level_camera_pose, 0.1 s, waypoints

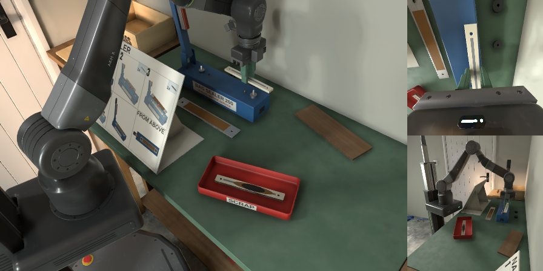R 97 623 877, 0 100 0, 72 0 69, 21. Base. Camera 736, -5 71 70, 100 7 0
R524656469500600500572500569021 B500500500

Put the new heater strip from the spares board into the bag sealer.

R510654476500600500574500568013
